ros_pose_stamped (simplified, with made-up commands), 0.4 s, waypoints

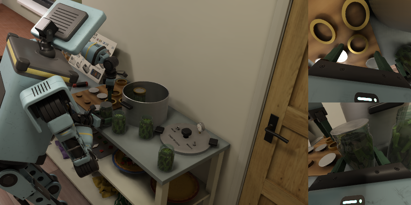R 412 113 44, 92 34 -21, 35 -94 -2, 75. L 497 284 72, 0 -1 -100, -45 -89 1, 92. Base. Camera -151 -1441 1082, 42 76 -49, 89 -44 7
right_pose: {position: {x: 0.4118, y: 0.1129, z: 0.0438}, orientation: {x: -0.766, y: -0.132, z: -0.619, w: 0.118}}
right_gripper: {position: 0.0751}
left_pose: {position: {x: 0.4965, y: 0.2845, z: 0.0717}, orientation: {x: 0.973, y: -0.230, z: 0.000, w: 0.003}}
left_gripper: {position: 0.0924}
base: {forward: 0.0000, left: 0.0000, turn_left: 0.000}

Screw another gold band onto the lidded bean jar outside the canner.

right_pose: {position: {x: 0.4116, y: 0.1130, z: 0.0438}, orientation: {x: -0.766, y: -0.132, z: -0.619, w: 0.118}}
right_gripper: {position: 0.0696}
left_pose: {position: {x: 0.4989, y: 0.2882, z: 0.0266}, orientation: {x: 0.971, y: -0.238, z: 0.002, w: 0.001}}
base: {forward: -0.0001, left: 0.0000, turn_left: 0.000}
